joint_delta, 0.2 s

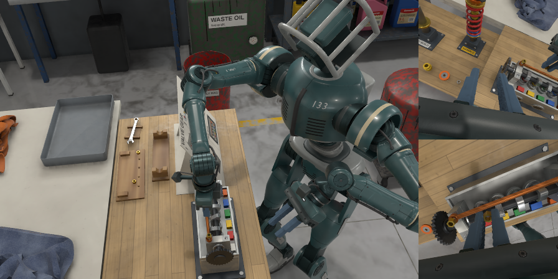R joints 107 7 -115 72 -66 76 101, 517 -10 213, -1 -1 -100, -68 -74 1, 12. L joints 56 69 -38 134 -117 73 40, 464 228 333, 72 -26 -64, -34 -94 0, 29. Torso joints 433. Base. Camera 968 645 1257, -43 -59 -68, -78 63 -5

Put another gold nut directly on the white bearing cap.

R479418510422511507542488 L500500500500500499500500 B500500500
